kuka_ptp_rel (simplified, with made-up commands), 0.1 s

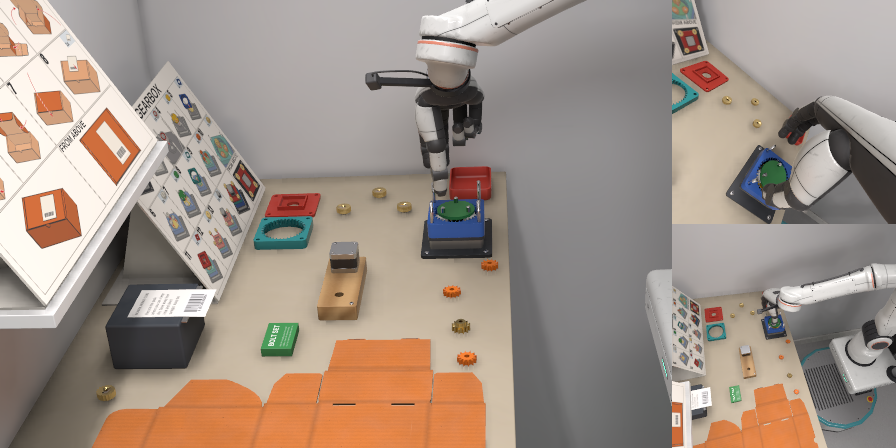R joints 16 1 117 -61 66 75, 500 -246 929, 0 0 -100, 8 -100 0, 85, tips 21 13 176, 34 120 178, 9 120 178, -14 57 94, -31 55 85. Torso joints 405. Base. Camera 423 1433 1677, 13 -89 -44, -99 -11 -9

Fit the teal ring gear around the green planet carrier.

PTP_REL {A1 -0.56, A2 3.69, A3 -4.54, A4 -0.17, A5 1.47, A6 -0.27}
GRIP(99.8)
